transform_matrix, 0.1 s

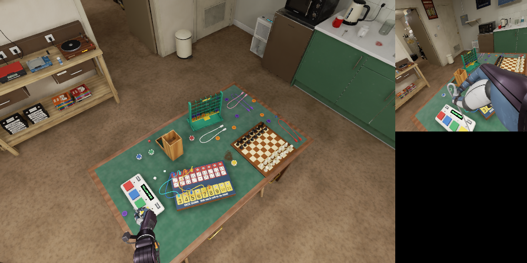R 478 -350 562, 44 69 -57, 84 -54 0, 1, tips 13 31 105, 13 51 106, 6 37 55, -8 35 49, -18 34 44. Base. Camera 228 -596 1472, 59 3 -81, 4 -100 0
matrix: 0.308 0.844 0.439 0.478 0.483 -0.536 0.693 -0.350 0.820 -0.002 -0.573 0.562; gripper: 0.001; thumb: 0.013 0.031 0.105; index: 0.013 0.051 0.106; middle: 0.006 0.037 0.055; ring: -0.008 0.035 0.049; little: -0.018 0.034 0.044
base: 0.000 0.000 0.000

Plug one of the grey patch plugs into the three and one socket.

matrix: 0.308 0.844 0.439 0.477 0.481 -0.537 0.693 -0.351 0.821 -0.002 -0.571 0.562; gripper: 0.000; thumb: 0.014 0.039 0.102; index: 0.014 0.042 0.104; little: -0.018 0.035 0.044
base: -0.044 -0.047 0.060
